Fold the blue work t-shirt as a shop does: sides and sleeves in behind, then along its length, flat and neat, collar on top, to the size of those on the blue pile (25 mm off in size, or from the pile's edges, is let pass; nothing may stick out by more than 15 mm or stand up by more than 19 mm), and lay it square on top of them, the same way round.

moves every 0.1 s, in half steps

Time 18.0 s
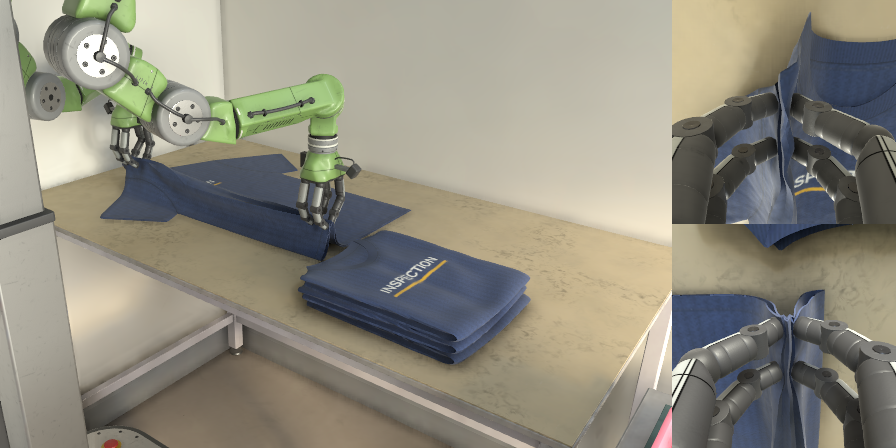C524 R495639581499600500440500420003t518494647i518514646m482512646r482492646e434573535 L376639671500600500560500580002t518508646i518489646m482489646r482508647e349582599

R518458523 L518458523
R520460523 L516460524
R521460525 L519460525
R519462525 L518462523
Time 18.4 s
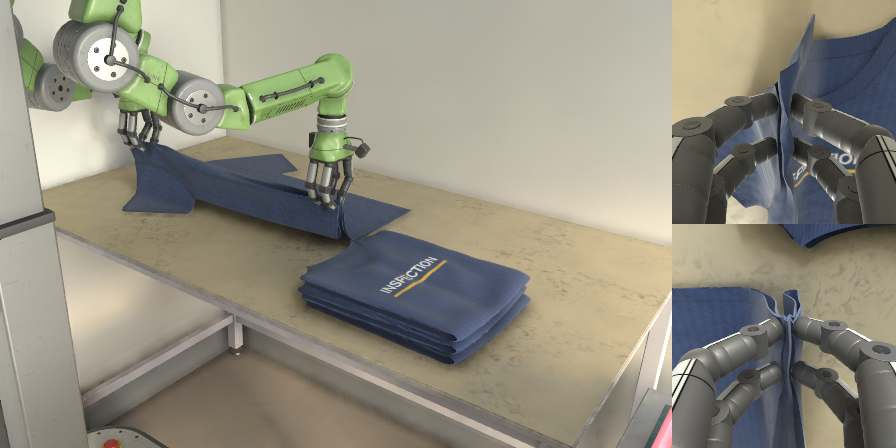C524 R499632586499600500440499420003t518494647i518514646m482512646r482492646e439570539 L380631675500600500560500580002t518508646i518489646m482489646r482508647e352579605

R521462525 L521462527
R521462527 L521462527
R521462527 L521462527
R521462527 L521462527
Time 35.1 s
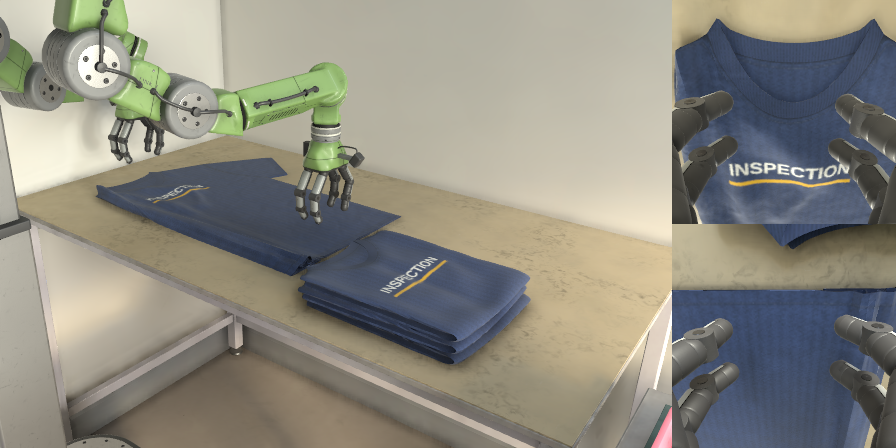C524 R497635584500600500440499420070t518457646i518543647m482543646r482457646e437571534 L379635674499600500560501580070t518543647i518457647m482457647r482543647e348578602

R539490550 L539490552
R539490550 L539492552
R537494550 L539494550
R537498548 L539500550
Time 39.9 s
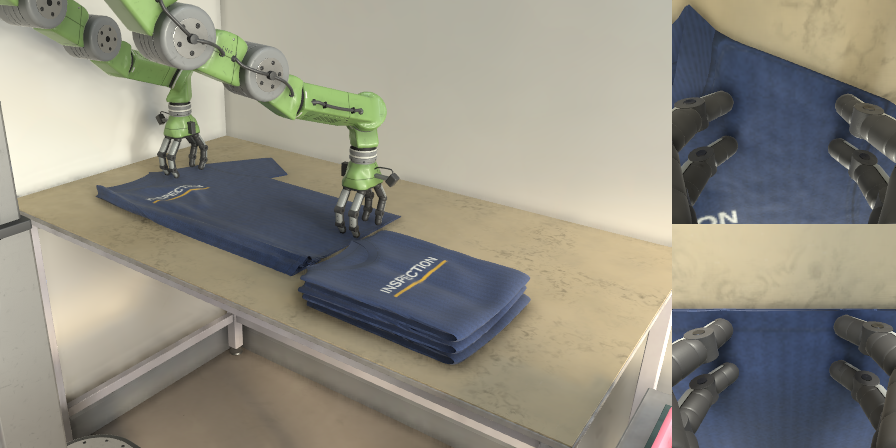C524 R516655609500600500441500420070t518457646i518543647m482543646r482456646e464561561 L400655701500600500560500580070t518543647i518457647m482457647r482543647e368559638

hold
R497506496
hold
Rr500500501
Rt501499501m500499501
hold
R495506497
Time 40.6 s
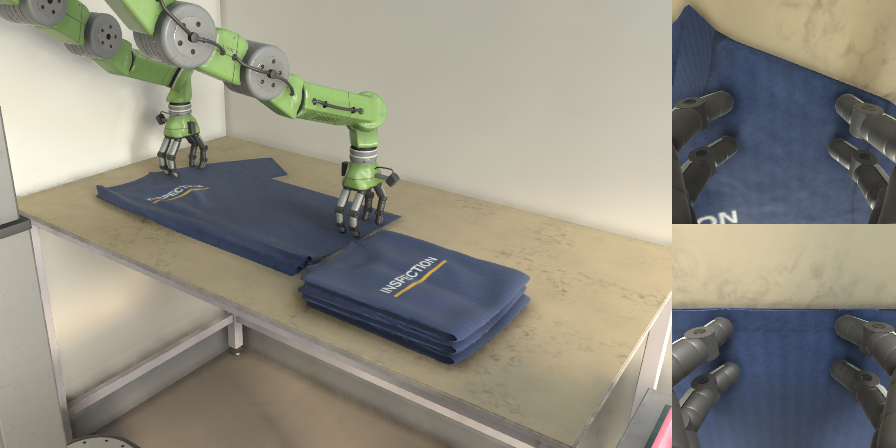C524 R517655609500600500441500420070t519457647i518544646m482544647r482457647e464561562 L400655701500600500560500580070t518543647i518457647m482457647r482543647e368558639

hold
Lm500501500
R495506495t500504499i500495500m500495500r500505500 L497504494t500495500i500505500m500505500r500495500
R493506493 L495504493
R492506491t499505500i500495500 L494504491t500495500i500505500m500505500r500495500
R492504491t500505500i500495500m500495500r500505500 L492504491t500495500i500505500m500505500r500495500
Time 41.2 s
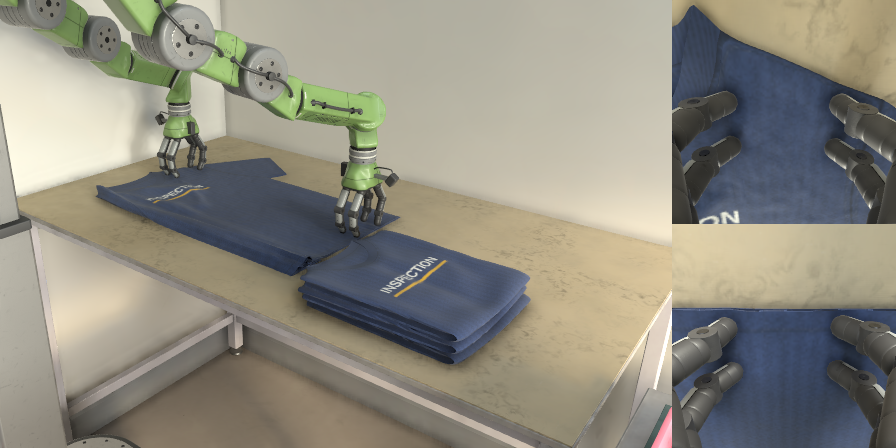C524 R516655609500600500441500420063t519461646i518540646m482541647r482460647e464562561 L399655700500600500560500580062t518538647i518460646m482460646r482540646e368560637

R492504491t500505500i500495500m500495500r500505500 L492504489t500495500i500505500m500505500r500495500
R492506491t500505500i500495500m500495500r500505500 L492504489t500495500i500505500m500505500r500495500
R492506491t500505500i500495500m500495500r500505500 L494506491t500495500i500505500m500505500r500495500
R492506491t500505500i500495500m500495500r500505500 L494506491t500495499i500505500m500505500r500495500
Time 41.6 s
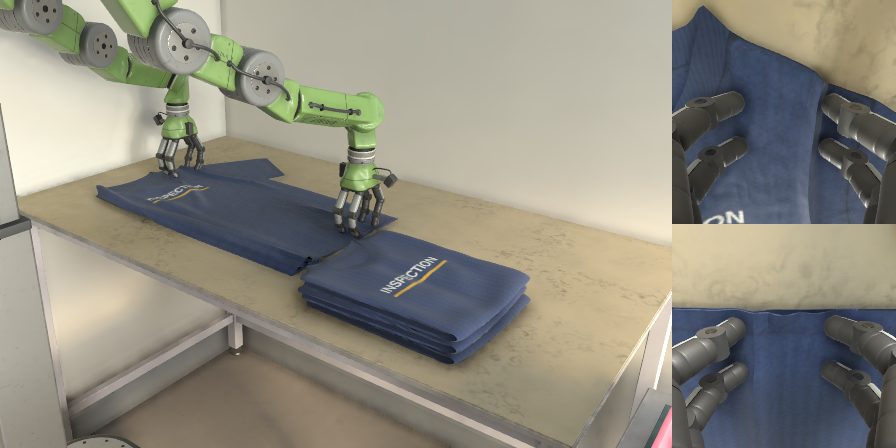C524 R515655608500600500441500420052t519467647i518535646m482535646r482464647e462563559 L399655699500600500560500580052t518533647i518465646m482465646r482535646e366563635

R492506491t500505500i500495500m500495500r500505500 L492506489t500495499r500495500
R492506491t500505500i500495500m500495500r500505500 L492506489t500495500i500505500m500505500r500495500
R492506491t500505500m500495500r500505500 L492506491i500504500m500504500r500495500
R492506491t500505500i500496500m500495500r500505500 L492506491t500496500i500504500m500504500r500496500
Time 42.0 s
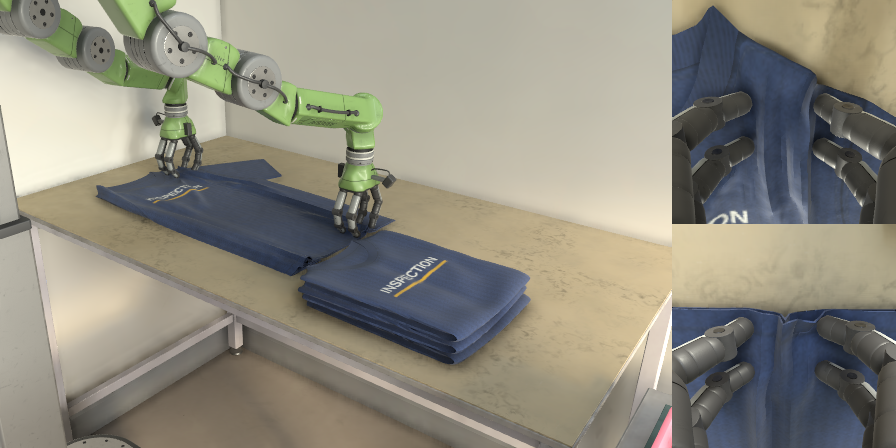C524 R515655607500600500441500420042t519473647i518530646m482531646r482469646e461564558 L398655698500600500560499580041t518527647i518470646m482470646r482530646e365565633

R492506491t500505500i500496500m500495500r500505500 L494506491t500495500i500504500m500504500r500496500
R492506491t500505500i500496500m500496500r500505500 L494506489t500495500i500504501m500504501r500496500
R492506489t500505500i500496500m500496500r500505500 L492506489t500495500m500504501r500496500
R492506489t500505500i500496500m500496500r500505500 L492508489t500495500i500504500m500504500r500496500
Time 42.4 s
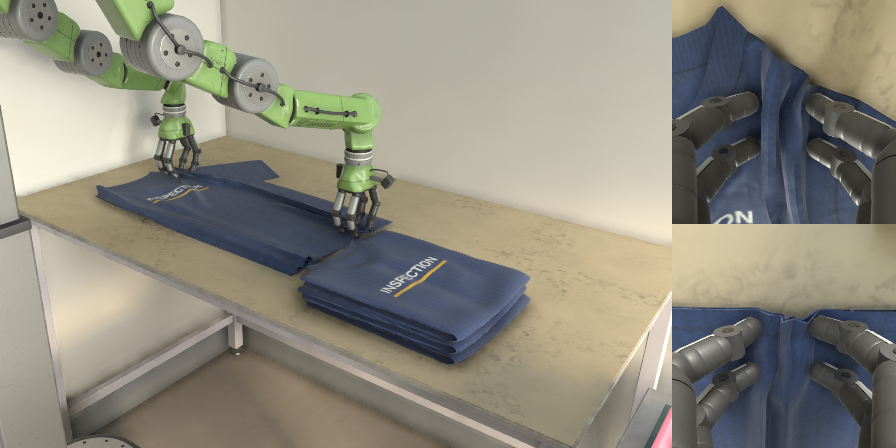C524 R514655606500600500441500420031t519478647i518525646m482526646r482475646e460566557 L397655697500600500560499580030t518522647i518475646m482476646r482526646e364567631

R492506491t500505500i500496500m500496500r500504500 L492506491t500495500i500504500m500504500r500496500
R492506491t500505500m500496500r500504500 L492506489t500495500i500504500m500504500r500496500
R490506492t500505500i500497501m500496501r500504501 Lt500495500i500503501m500503501r500496501
R490506490t500505500i500497501r500504501 L492506491t500495500i500503501m500503501r500496501
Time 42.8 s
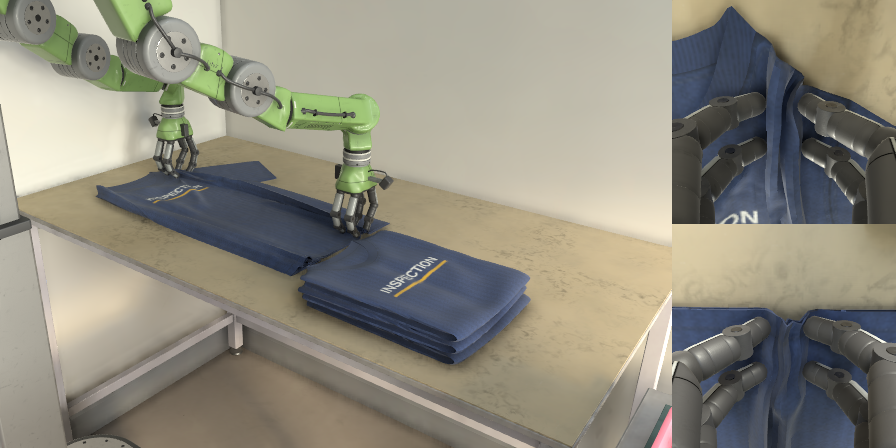C524 R513655605500600500441501420021t519484647i518521646m482521646r482479646e458567555 L396655696500600501560499580020t518516647i518480646m482480646r482521646e363568630

Rt500505500i500496500m500496500r500505500 L492506489t500495500i500504501m500504501r500496501
R492508491t500505500i500496500m500495500r500505500 L492508489t500495500i500504500m500504500r500495500
R492508489t500505500i500496500r500505500 L492508489t500495500i500505500m500505500r500495500
R492508489t500505500i500496500m500496500r500505500 L492508489t500494500i500505500m500505500r500495500
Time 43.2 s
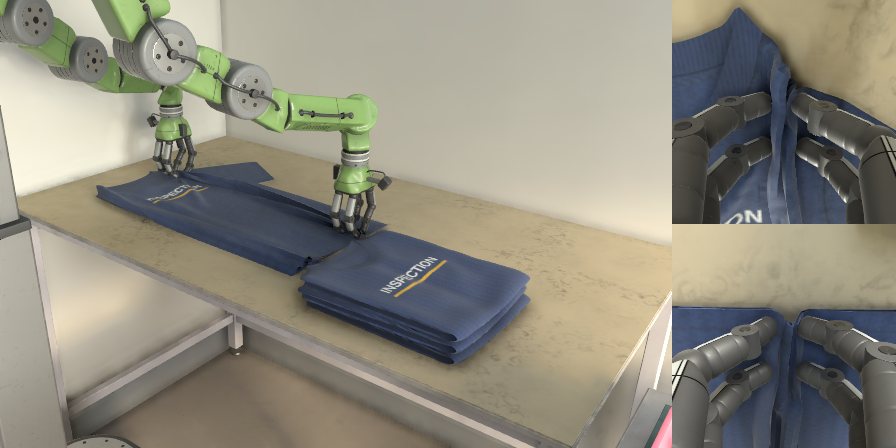C524 R512655604500600500441501420011t518490647i518517646m482516646r482485647e457568554 L395655695501600501560499580010t518511647i518485646m482485646r482516647e362570628

R492508491t500505500i500496500m500496500r500505500 Lt500494499m500504500r500495500
Rt500501499i500496500m500496500r500505500 L495506493t500494499i500504500m500504500r500495500
Rt500500499i500495500m500495500r500505500 Lt500499499i500505500m500505500r500495500
R495508495i500495500m500495500r500506500 Li500505500r500495500
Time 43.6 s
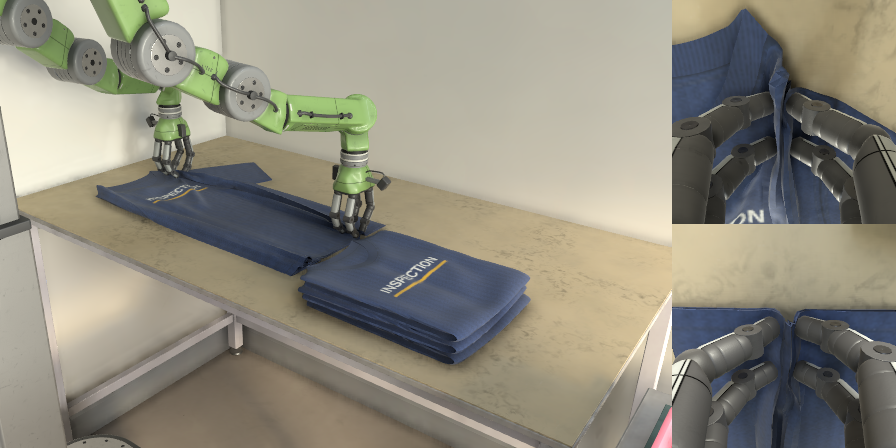C524 R512654603501600500441501420008t518490647i518515647m482513647r482488647e457568554 L395655694501600501560499580004t518508647i518487647m482489647r482511647e362570627

Ri500495500m500494500r500502500 Li500506500m500505500r500494500
Rt500501500i500494500m500493500 Li500501499m500506499r500493499
Ri500493499m500497499 Lt500498499i500500499m500507499r500498499
Ri500497499m500496499r500504499 Lt500493497i500510496m500509496r500490496
Rt500511495i500485493m500483492r500518492 Lt500485492i500523489m500522488r500477488
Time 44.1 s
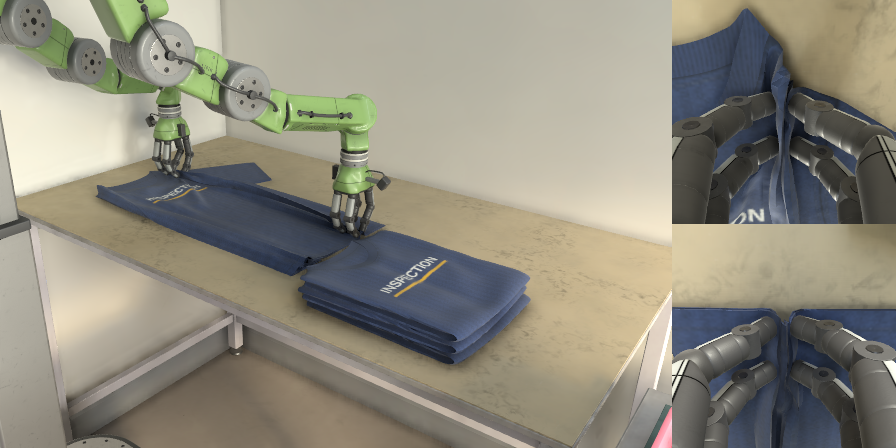C524 R512654603500600500441500420007t518489648i518512647m482511648r482487648e457568554 L395654694501600500560499580004t518509647i518489647m482491647r482511648e362570627

Rt500520490i500473485m500471484r500530484 Lt500477487i500534480m500533479r500465479
Rt500526485i500465478m500463477r500537477 Lt500475485i500535478m500535477r500463476
Lr500464477
Rm500465478
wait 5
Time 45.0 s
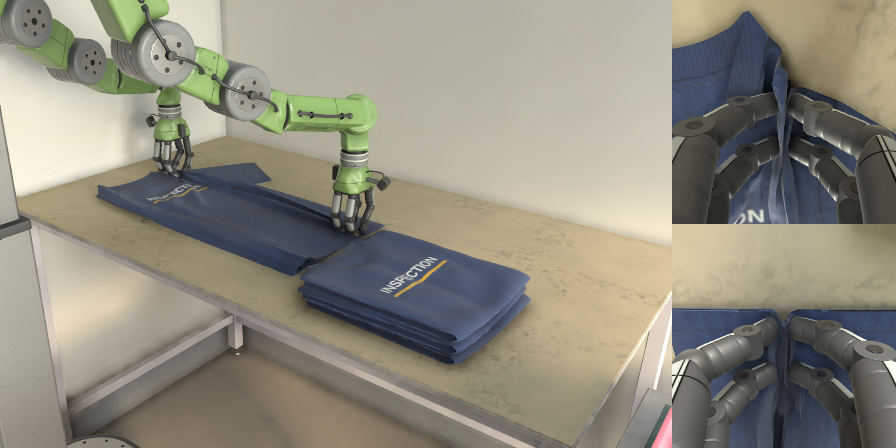C524 R512655603500600500441500420003t518491646i518510646m482509646r482489647e457568554 L395655694501600500560499580002t518508646i518490646m482492647r482510647e362570627

Re498516498 Le502498502
Re493524495
Re495522497 Le502498502
R495506495
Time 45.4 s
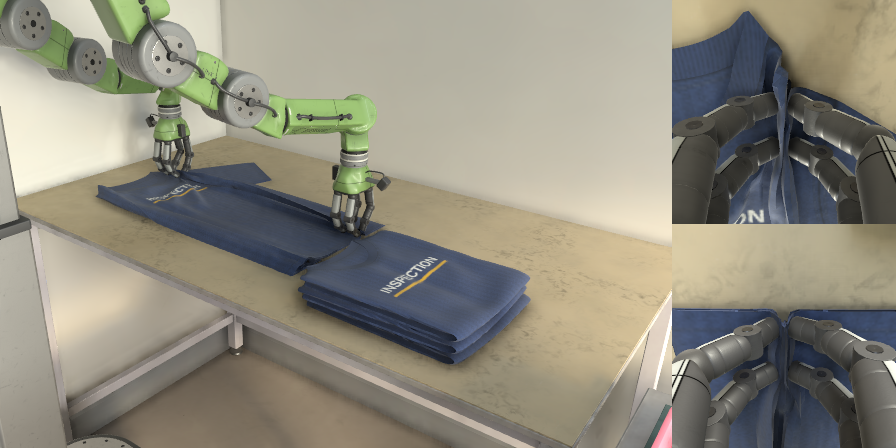C524 R512655603500600501441501420003t518491646i518510646m482509646r482489647e456572553 L395655694501600500560499580002t518508646i518490646m482492646r482510647e362570627

R495502493 L497500492
R492494489 L494494489
R489484486 L490484488
R489476484 L487476484
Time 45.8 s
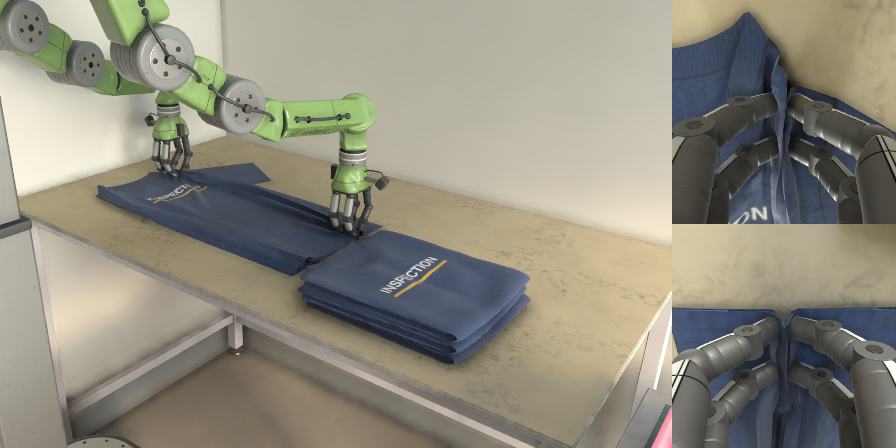C524 R510653602500600500441500420003t518491646i518510646m482509646r482489647e454574551 L394653693500600500560500580002t518508646i518490646m482492647r482510647e361571625

R488468480 L487468482
R486464478 L484464480
R486464480e493498493 L484464480498498500500e491510483
R486466480 L484466480
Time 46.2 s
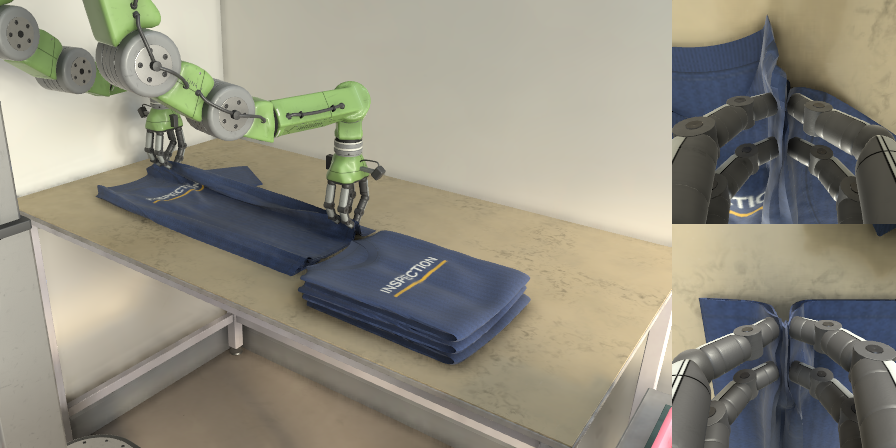C524 R508646597500600500441500420003t518491646i518510646m482509646r482489647e450575547 L391646689500600500560500580002t518508646i518490646m482492647r482510647e358574619

R486468480 L484466480
R484468480 L484468480
R484466478 L484466480
R484468478 L482466479
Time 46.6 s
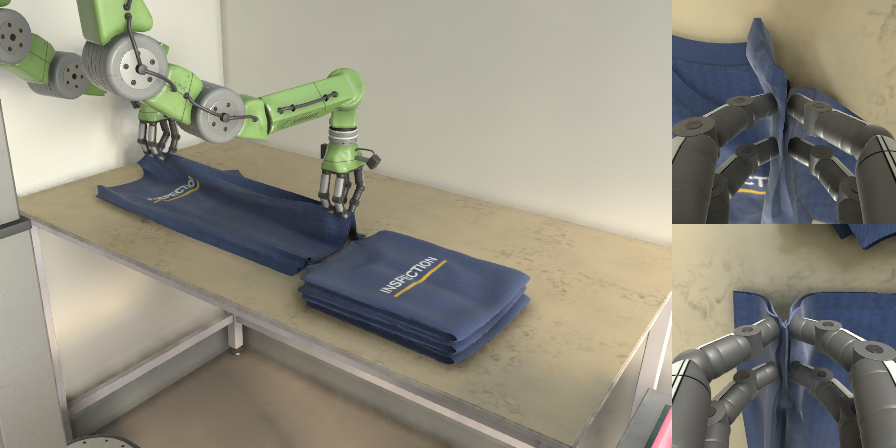C524 R505639593500600500441500420003t518491646i518510646m482509646r482489647e446575543 L388639685500600500560500580002t518508646i518490646m482492647r482510647e355575615

R482468479 L482468479
R482468479 L482468479
R484468478 L482468479
R484470476 L484470476
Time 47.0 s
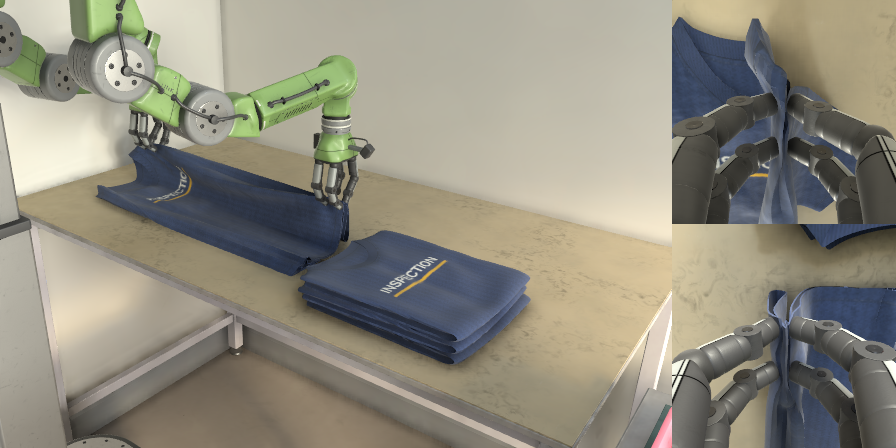C524 R501632589500600500441500420003t518491646i518510646m482509646r482489647e442575539 L384632680500600500560500580002t518508646i518490646m482492647r482510647e352575610

R482470477 L484470476
R482470477 L482468477
R482470477 L482470477
R482470477 L482470477
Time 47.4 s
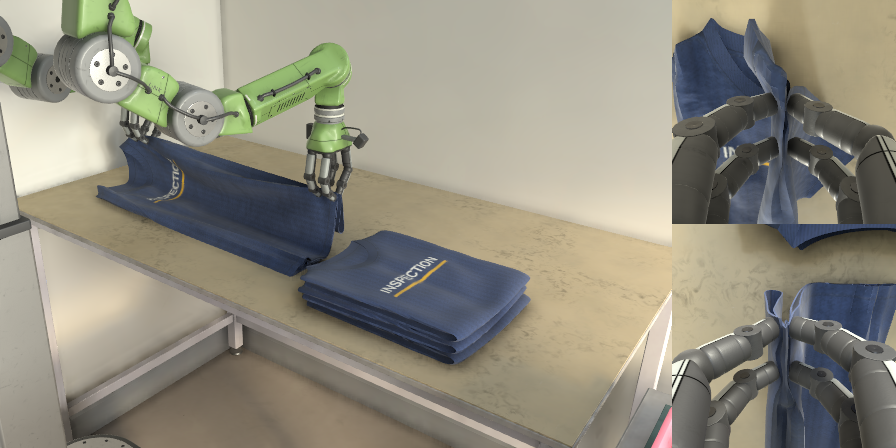C524 R498626584500600500441500420003t518491646i518510646m482509646r482489647e438574535 L381625675500600500560500580002t518508646i518490646m482492647r482510647e350575605

R482470477 L482470477
R482470477 L482470477
R481470475 L482470477
R481470475 L480470477
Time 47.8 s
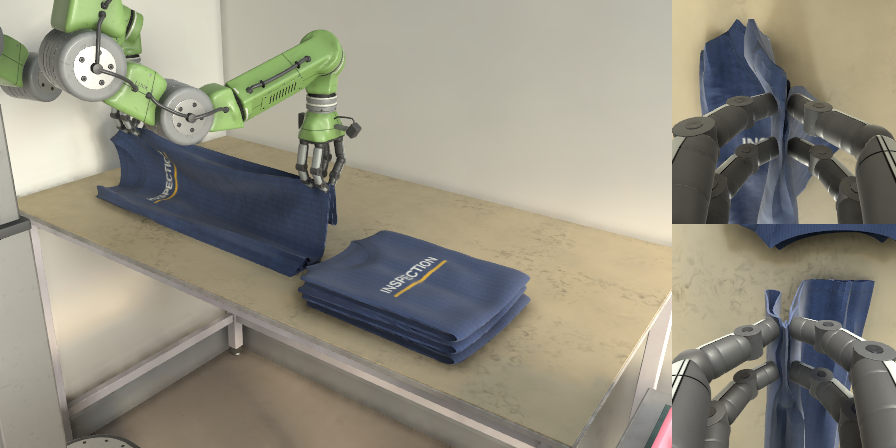C524 R494619579500600500441500420003t518491646i518510646m482509646r482489647e434573532 L377619671500600500560500580002t518508646i518490646m482492647r482510647e348573601

R481472475 L480472477
R481472475 L481472475
R481472475 L481472475
R481472475 L481472475
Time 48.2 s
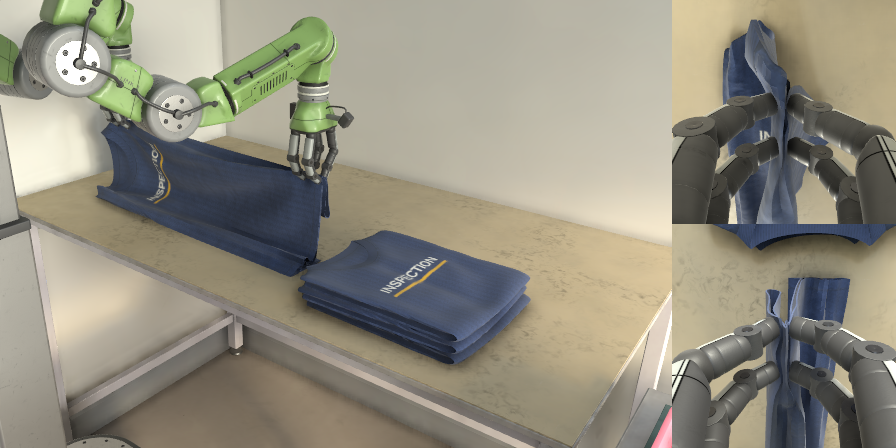C524 R490613574500600500441500420003t518491646i518510646m482509646r482489647e430570528 L373613665500600500560500580002t518508646i518490646m482492647r482510647e345571596

R481472475 L481472475
R481472475 L479472475
R481472475e490502492 L479472475e490470477
R482470477 L482472477e490472479
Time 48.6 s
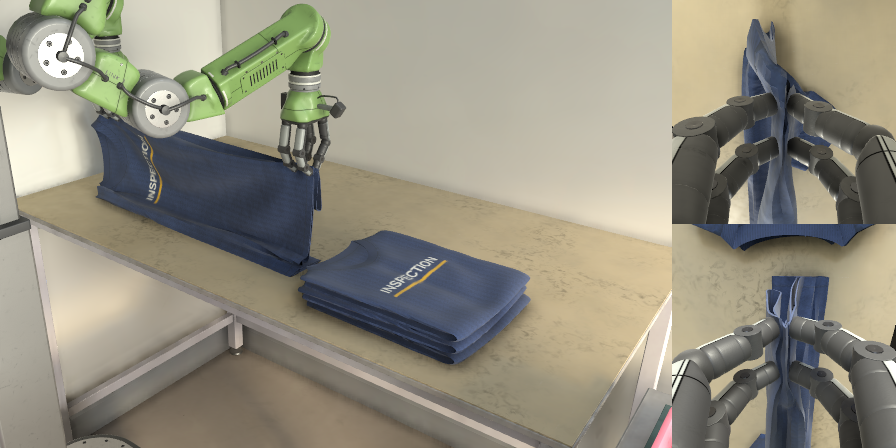C524 R486607568500600500441500420003t518491646i518510646m482509646r482489647e427569525 L369607660500600500560500580002t518508646i518490646m482492647r482510647e343567591

R484474478 L484474478
R486478480 L487478482
R489484486 L487484486
R492488491 L492488491
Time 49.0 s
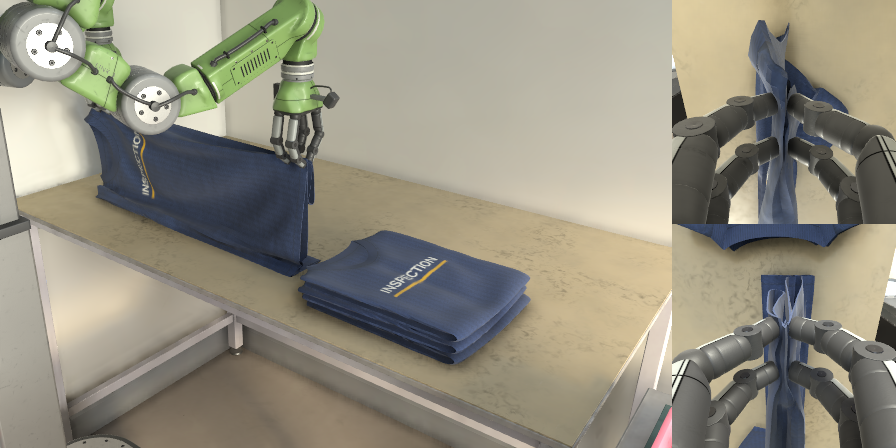C524 R483602565500600500441500420003t518491646i518510646m482509646r482489647e424566523 L366602656500600500560500580002t518508646i518490646m482492647r482510647e341563588

L495494495500500502500
hold
hold
R498498498500502500500
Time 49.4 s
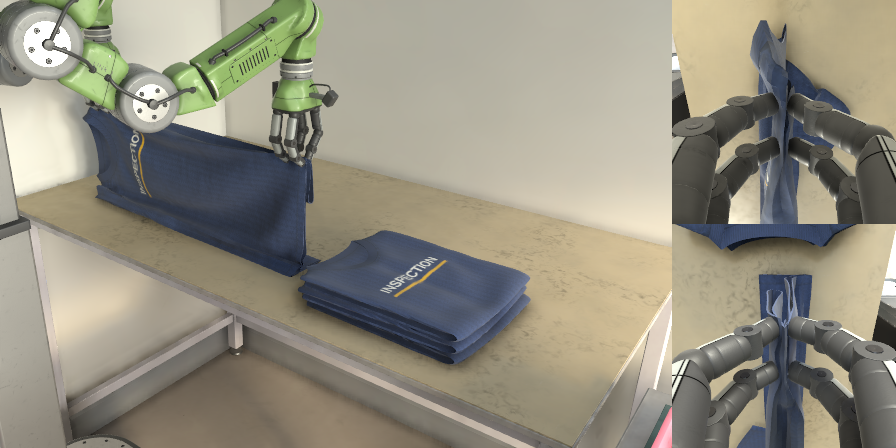C524 R483601564500600500441500420003t518491646i518510646m482509646r482489647e424565523 L366602656499600500560501580002t518508646i518490646m482492647r482510647e341563587

hold
hold
hold
R500500498
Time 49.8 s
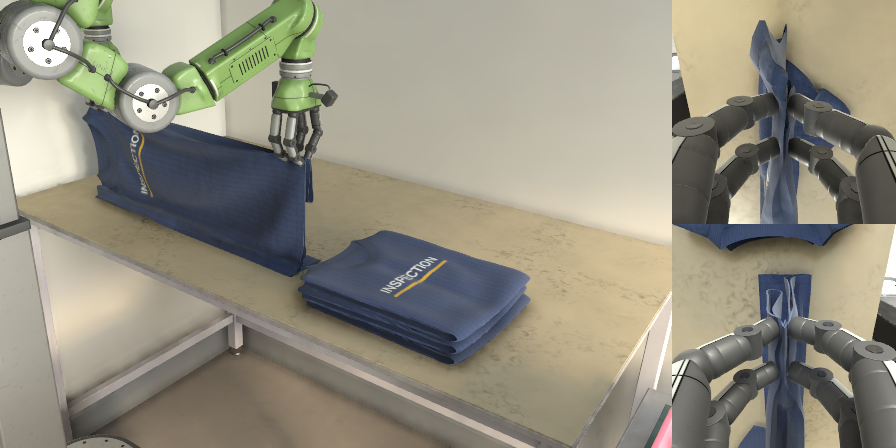C524 R483601564500600500440500420003t518491646i518510646m482509646r482489647e424565523 L366601656499600500560501580002t518508646i518490646m482492647r482510647e341563587

hold
R500500498 L500500500
R500500498
hold
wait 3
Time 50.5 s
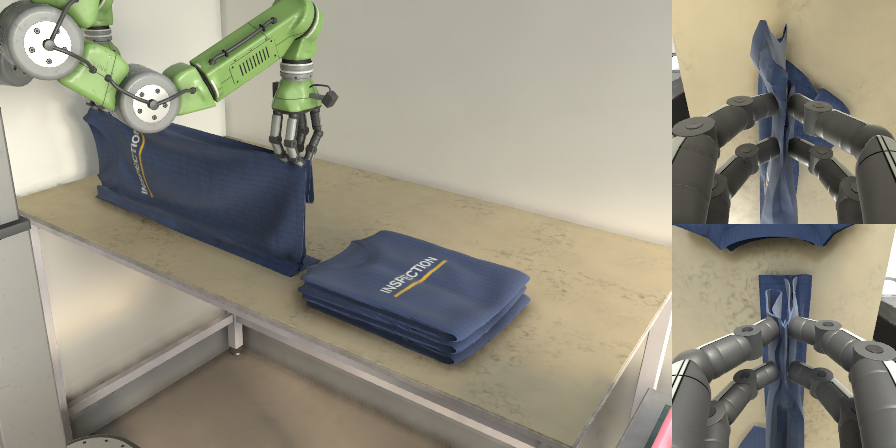C524 R483602564500600500440500420003t518491646i518510646m482509646r482489647e424565523 L366602656499600500560501580002t518508646i518490646m482492647r482510647e341563587

hold
B497500500
B488500500
B477500500
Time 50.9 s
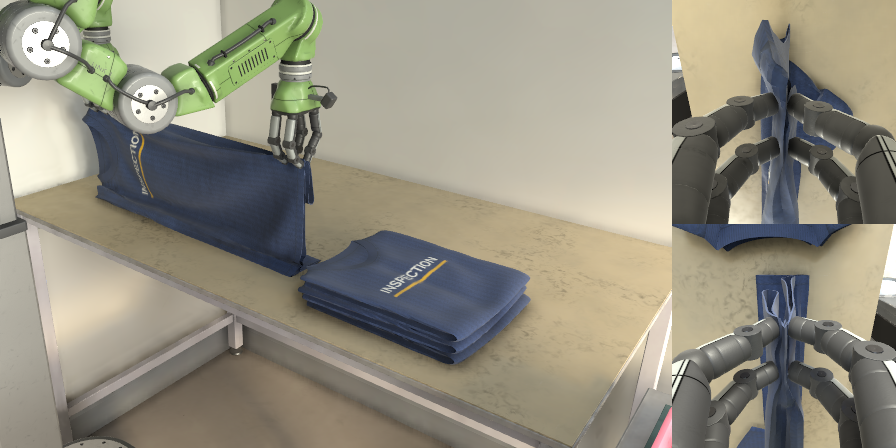C524 R482602563500600499440499420003t518491646i518510646m482509646r482489647e422565521 L365602654499600499560501580002t518508646i518490646m482492647r482510647e340563586

B472500500
B479500500
hold
hold
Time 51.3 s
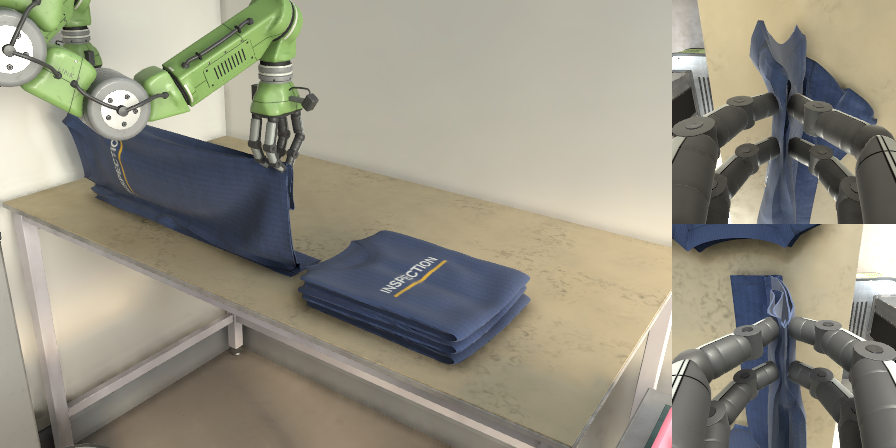C524 R475601553501600501440501420003t518491646i518510646m482509646r482489647e417565514 L358600645500600501560499580002t518508646i518490646m482492647r482510647e335563579

hold
hold
hold
hold
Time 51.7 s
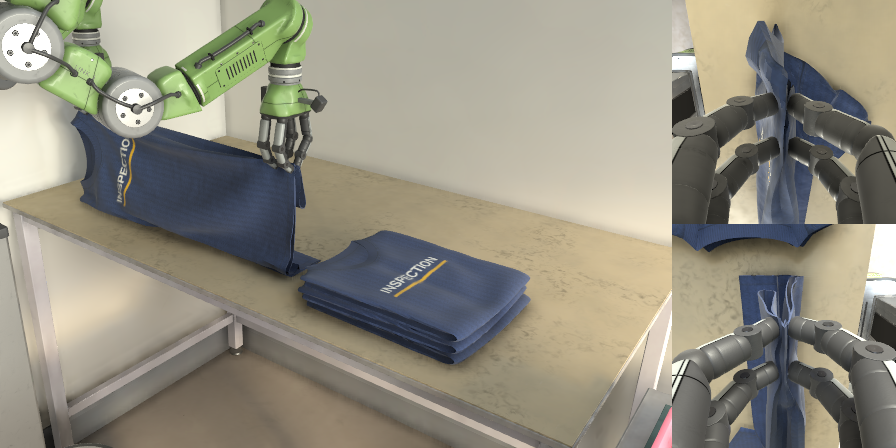C524 R478602558499600499440499420003t518491646i518510646m482509646r482489647e418565515 L361602649499600499560501580002t518508646i518490646m482492647r482510647e335563579

hold
hold
hold
hold
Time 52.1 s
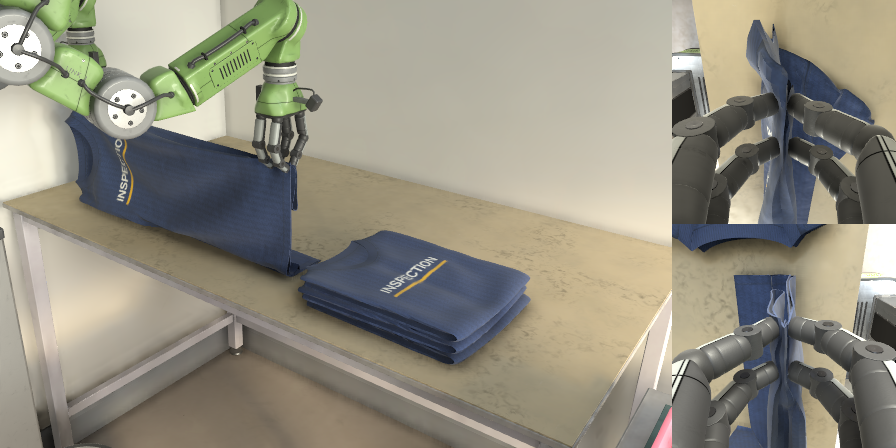C524 R477601556500600500440500420003t518491646i518510646m482509646r482489647e418565515 L359601647500600500560500580002t518508646i518490646m482492647r482510647e335563579

hold
L500500500
hold
hold
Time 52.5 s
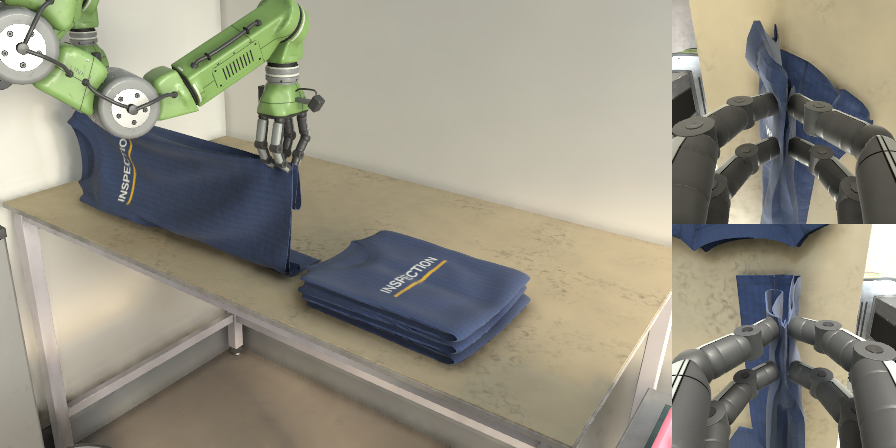C524 R477602556500600500440500420003t518491646i518510646m482509646r482489647e418565515 L360602648499600500560501580002t518508646i518490646m482492647r482510647e335563579

hold
hold
hold
hold
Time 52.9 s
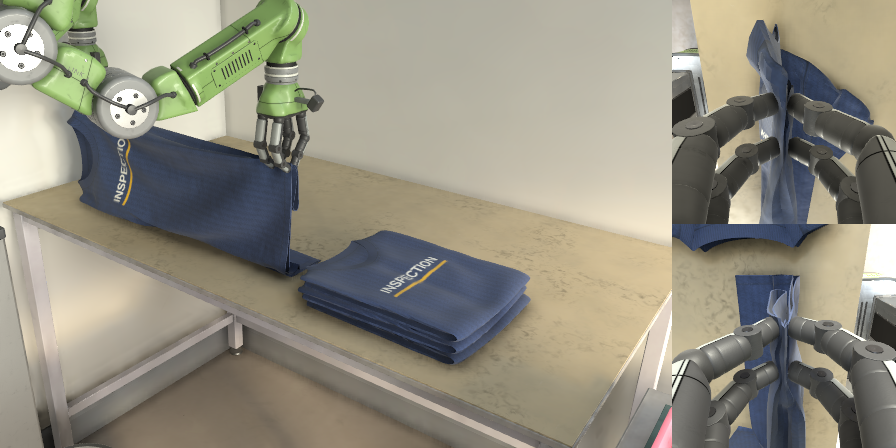C524 R477602556500600500440500420003t518491646i518510646m482509646r482489647e418565515 L360602648499600500560501580002t518508646i518490646m482492647r482510647e335563579

hold
R497498496
hold
hold
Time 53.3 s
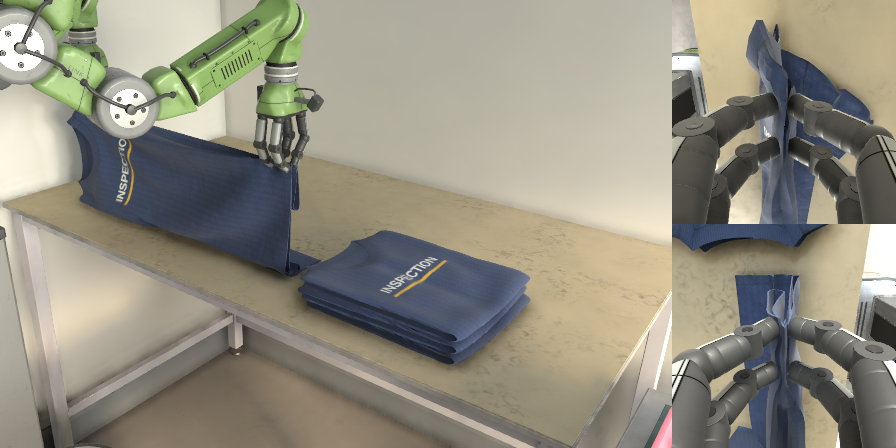C524 R477602556500600500440500420003t518491646i518510646m482509646r482489647e417565515 L360602648499600500560501580002t518508646i518490646m482492647r482510647e335563579

hold
hold
hold
hold
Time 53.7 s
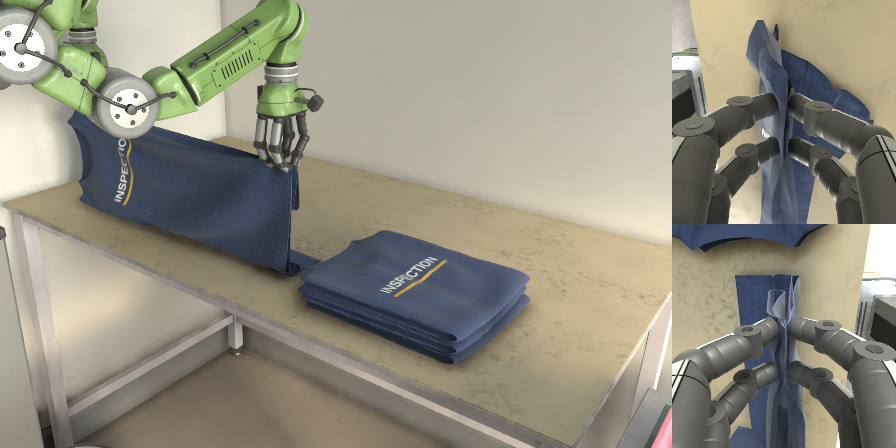C524 R477602556500600500440500420003t518491646i518510646m482509646r482489647e418565515 L360602648499600500560501580002t518508646i518490646m482492647r482510647e335563579

hold
hold
hold
hold
hold
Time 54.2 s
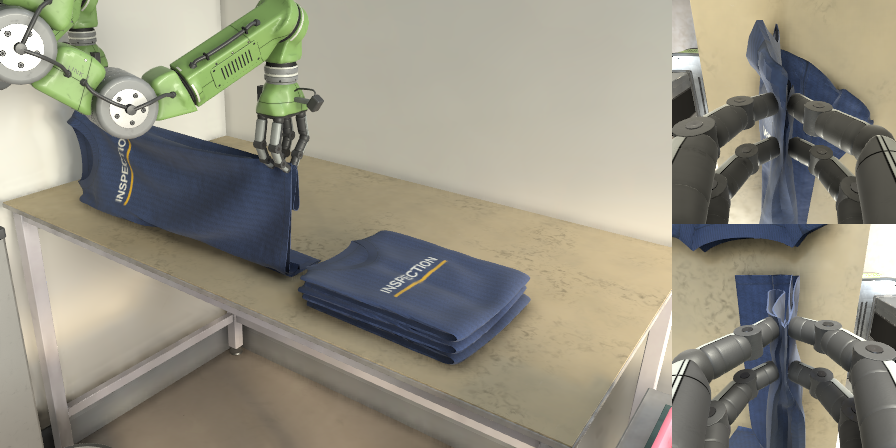C524 R477602556500600500440500420003t518491646i518510646m482509646r482489647e417565515 L360602648499600500560501580002t518508646i518490646m482492647r482510647e335563579

hold
hold
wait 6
R502500502 L500500502
R505504505 L503504504
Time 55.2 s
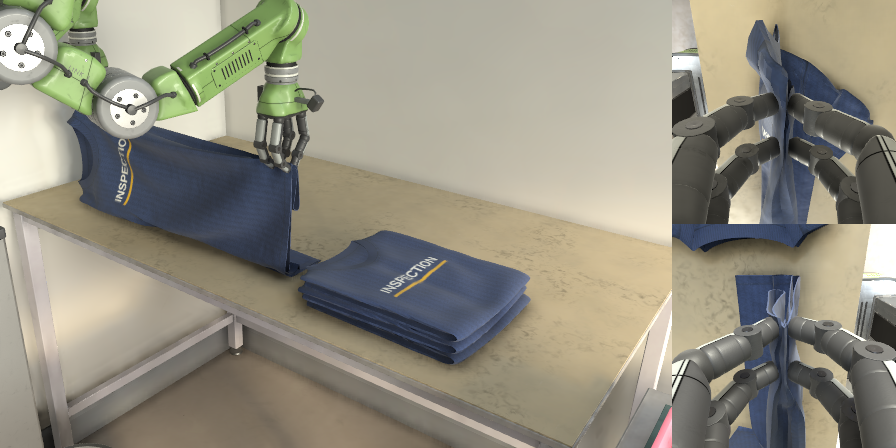C524 R477602556500600500440500420003t518491646i518510646m482509646r482489647e418565515 L360602648499600500560501580002t518508646i518490646m482492647r482510647e335563579

R508506509 L506506509
R510504512e510496508 L508506513
R513504516e512492510 L511504516
R515502518e517494513 L513502518
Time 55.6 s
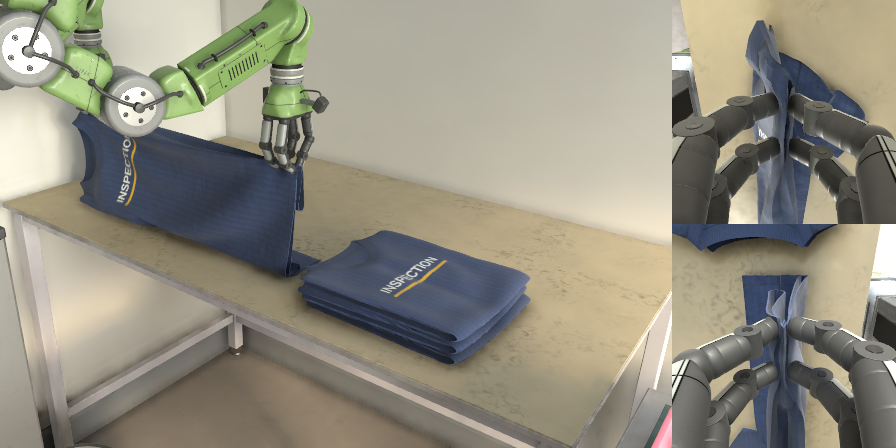C524 R480603559500600500440499420003t518491646i518510646m482509646r482489647e420565517 L362603651499600500560501580002t518508646i518490646m482492647r482510647e337564582

R516502520e517492513 L516502520e510494521
R516500520e519490515 L516500522e510492523
R516500520e519492515 L516500522e510496523
R516502520e519496515 L516502520
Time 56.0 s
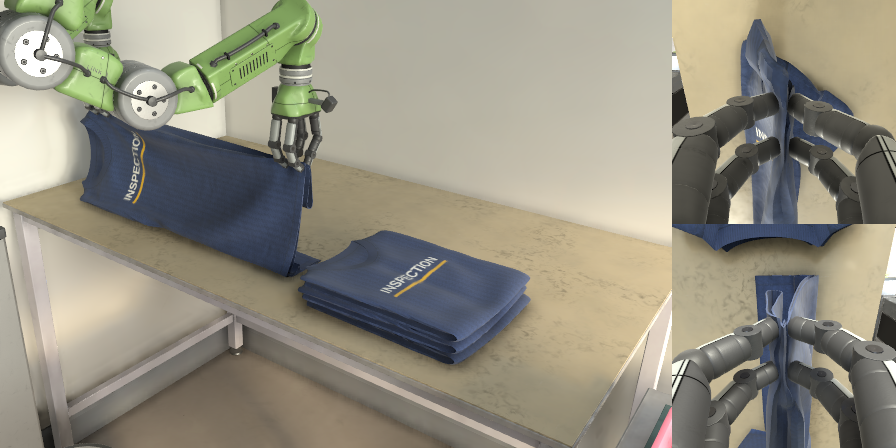C524 R483604563500600499440499420003t518491646i518510646m482509646r482489647e424563520 L365604655499600499560501580002t518508646i518490646m482492647r482510647e339563587

R516502522e519498517 L516502520
R516502520 L516502520
R513500518 L514500520
R513500514 L511500516
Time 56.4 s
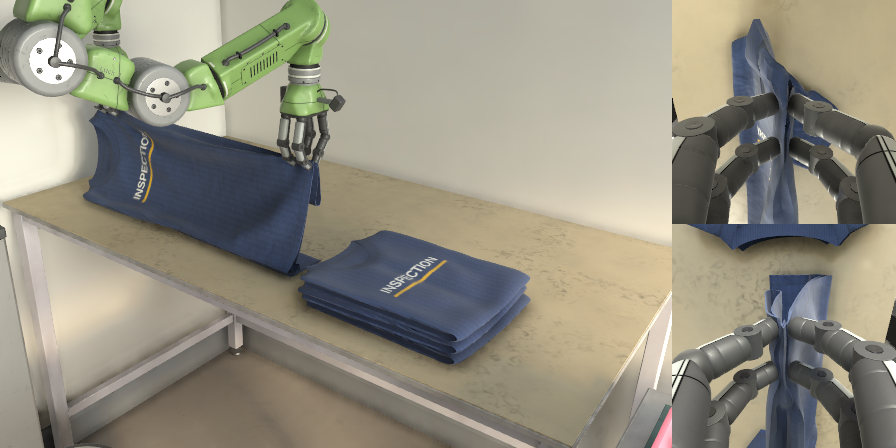C524 R487605569500600500440499420003t518491646i518510646m482509646r482489647e428562524 L369605661499600499560501580002t518508646i518490646m482492647r482510647e341563592

R508502509 L508502511
R505500505 L505502505
R502500502
hold
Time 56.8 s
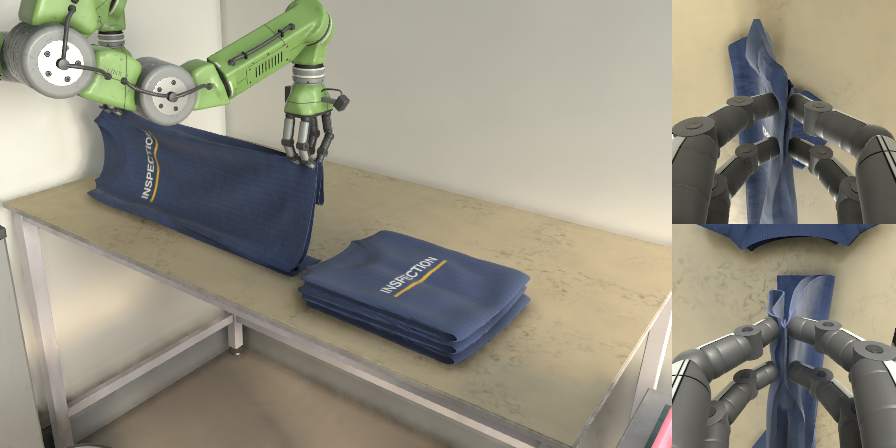C524 R488605571500600500440500420003t518491646i518510646m482509646r482489647e430563525 L371605663499600500560501580002t518508646i518490646m482492647r482510647e342563594

R498498498 L498498498
hold
hold
hold
hold
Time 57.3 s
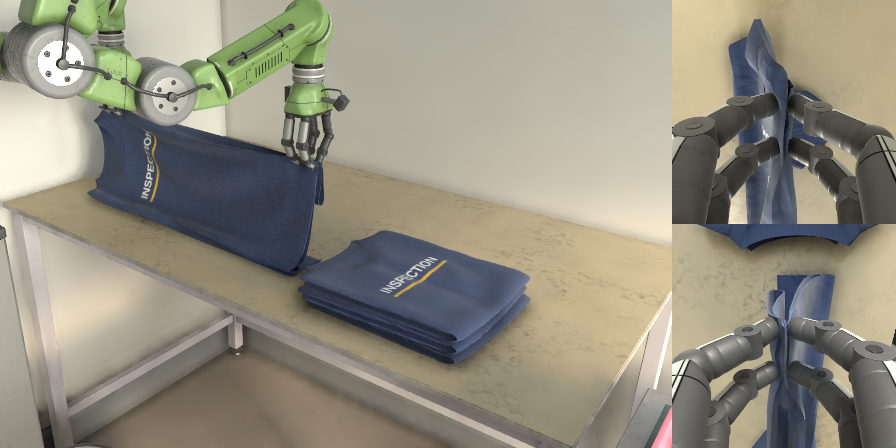C524 R488605571500600500440500420003t518491646i518510646m482509646r482489647e430563525 L371605663499600500560501580002t518508646i518490646m482492647r482510647e342563594

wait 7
R502504500 L500504502
R503510504 L503510504
R505518507 L505518507500500498500
R510524510 L508522511
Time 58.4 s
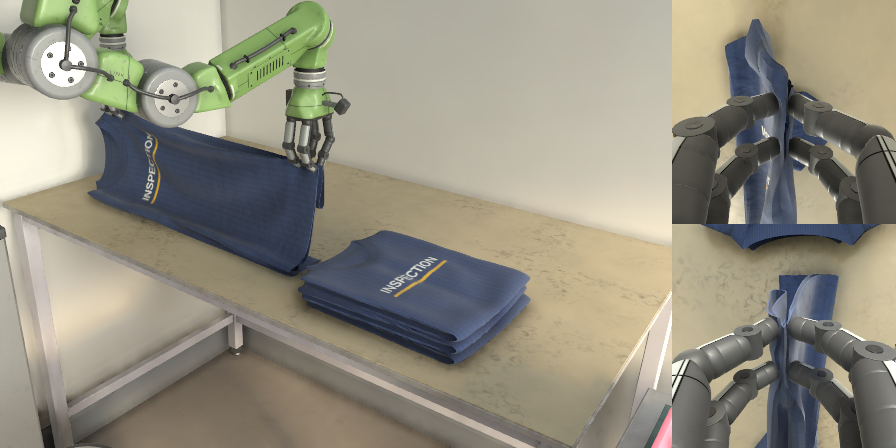C524 R489607572500600500440500420003t518491646i518510646m482509646r482489647e431564526 L372607664500600499560500580002t518508646i518490646m482492647r482510647e343564595

R510528512 L510528512
R511532514 L511532514
R513534514 L511534514
R513534514 L511534514
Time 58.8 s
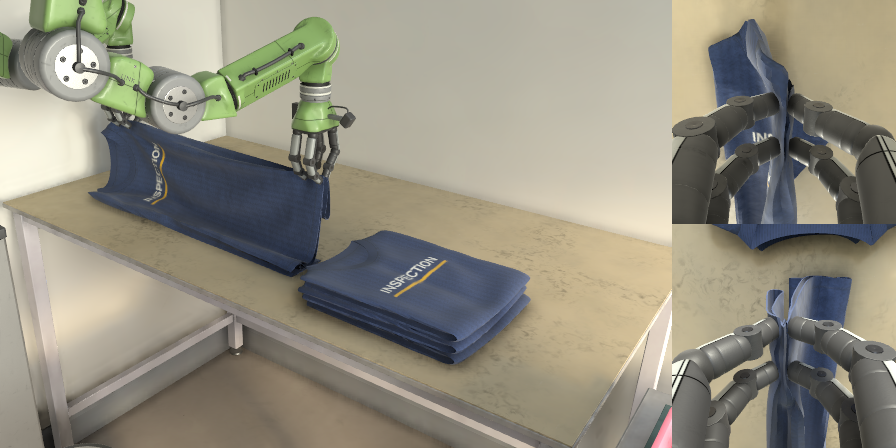C524 R492615576500600499440499420003t518491646i518510646m482509646r482489647e433567528 L374615667500600499560501580002t518508646i518490646m482492647r482510647e344567598

R511532514 L513532514
R511532514 L513532516
R513532514 L511532516
R513534516 L511534514
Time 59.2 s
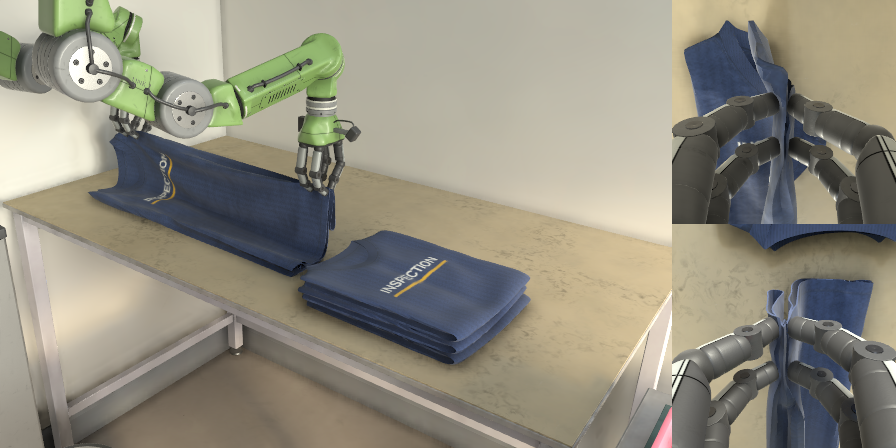C524 R494621579500600499440499420003t518491646i518510646m482509646r482489647e436570531 L377621671500600499560501580002t518508646i518490646m482492647r482510647e346569602

R513534516 L513534516
R513532516 L513532516
R513532516 L513532516
R513532516 L513532518
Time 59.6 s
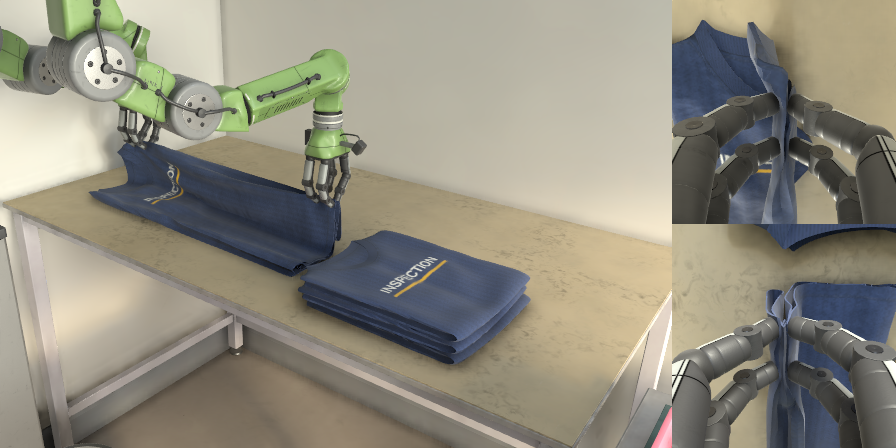C524 R497630583499600499440499420003t518491646i518510646m482509646r482489647e439571534 L380630675500600499560501580002t518508646i518490646m482492647r482510647e348571605

R515530518 L514530520
R516524522 L516524522
R519518525 L518518523
R521514527 L521514527
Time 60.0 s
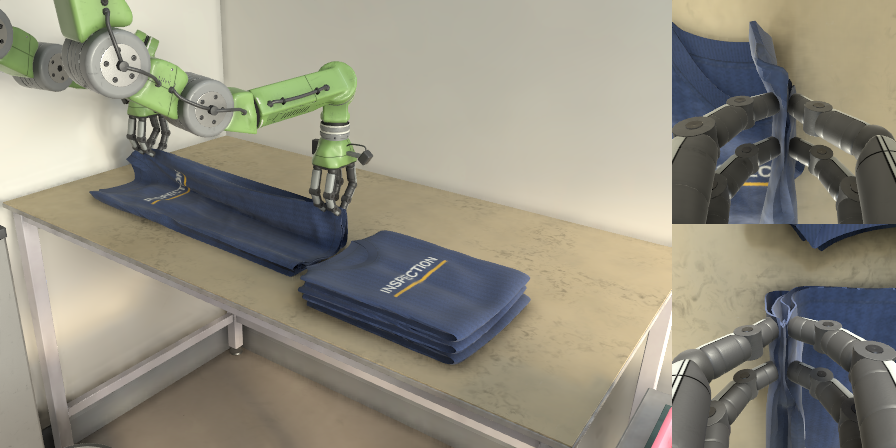C524 R501636588500600499440499420003t518491646i518510646m482509646r482489647e443570538 L384636680500600499560501580002t518508646i518490646m482492647r482510647e351570611

R521514527 L521514529
R521516527 L521516527
R518518523 L516518522
R515518518 L513516518
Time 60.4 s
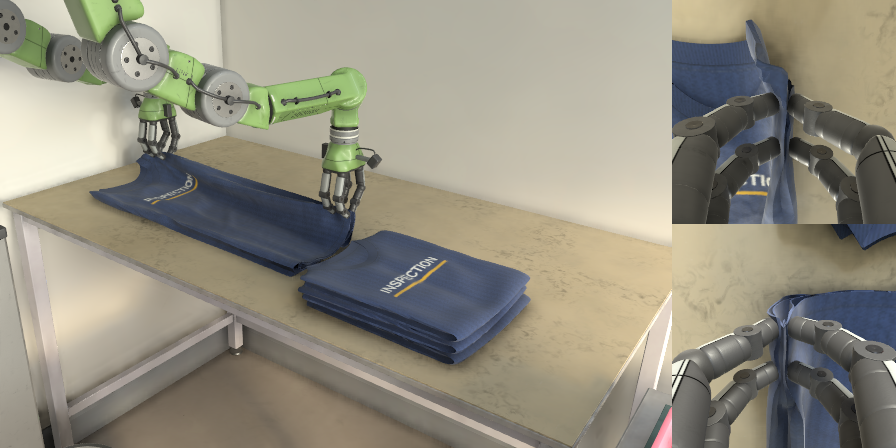C524 R506640595500600499440499420003t518491646i518510646m482509646r482489647e449568544 L389640686500600499560501580002t518508646i518490646m482492647r482510647e355566618

R510514510 L510512512
R505508507 L505508507
L500504502
hold
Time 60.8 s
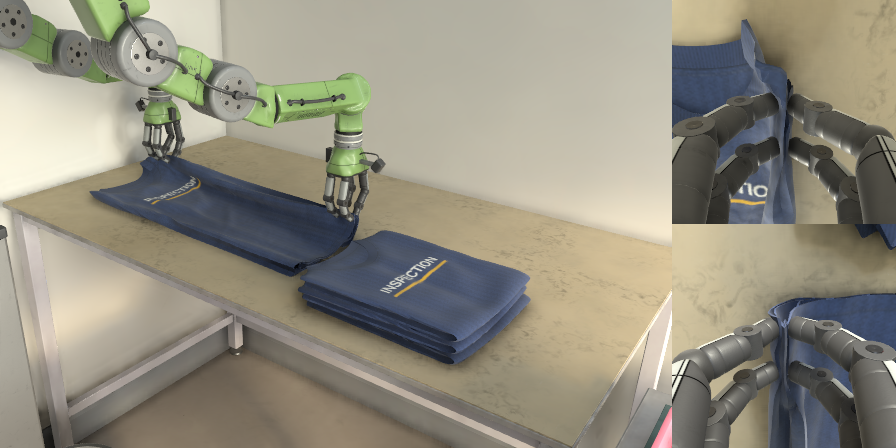C524 R508643597500600500440499420003t518491646i518510646m482509646r482489647e451566546 L390643689500600499560501580002t518508646i518490646m482492647r482510647e357565621

hold
hold
hold
R500502500 L500502500
